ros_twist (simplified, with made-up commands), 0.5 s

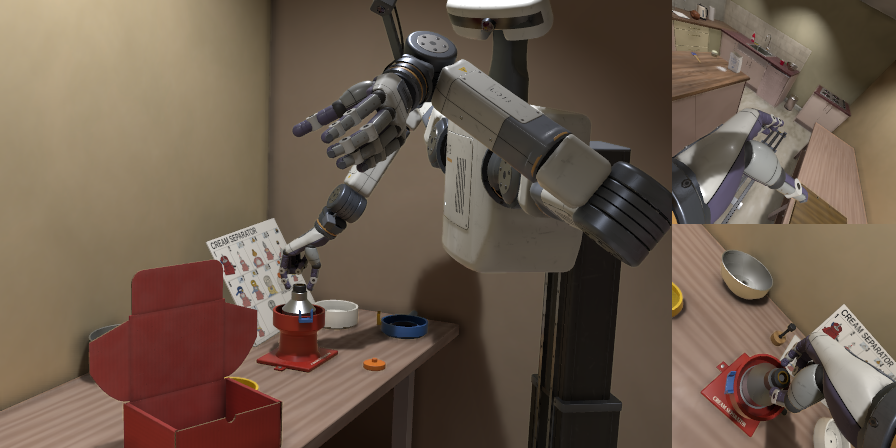R 338 -554 182, 0 -1 -100, 94 -35 0, 23, tips 16 21 124, 16 73 126, 6 43 74, -9 40 63, -21 39 59. L 448 513 625, 87 16 -46, 19 -98 1, 96, tips 15 12 123, 21 -106 124, 4 -106 125, -13 -107 122, -28 -104 102. Base. Camera 596 1618 723, -15 -97 -18, -99 15 3

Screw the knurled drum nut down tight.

right_twist: {linear: {x: -0.004, y: 0.001, z: -0.001}, angular: {x: 0.00, y: 0.01, z: 1.17}}
right_gripper: {position: 0.014}
right_thumb: {thumb_x: -0.001, thumb_y: 0.012, thumb_z: 0.001}
right_index: {index_x: 0.000, index_y: -0.012, index_z: 0.000}
right_middle: {middle_x: 0.000, middle_y: 0.000, middle_z: 0.000}
right_ring: {ring_x: -0.002, ring_y: 0.000, ring_z: 0.004}
right_little: {little_x: 0.000, little_y: 0.000, little_z: 0.002}
left_twist: {linear: {x: 0.000, y: 0.000, z: 0.000}, angular: {x: 0.00, y: 0.00, z: 0.00}}
left_gripper: {position: 0.096}
left_thumb: {thumb_x: 0.000, thumb_y: 0.000, thumb_z: 0.000}
left_index: {index_x: 0.000, index_y: 0.000, index_z: 0.000}
left_middle: {middle_x: 0.000, middle_y: 0.000, middle_z: 0.000}
left_ring: {ring_x: 0.000, ring_y: 0.000, ring_z: 0.000}
left_little: {little_x: 0.000, little_y: 0.000, little_z: 0.000}
cmd_vel: {linear: {x: 0.000, y: 0.000}, angular: {z: 0.000}}
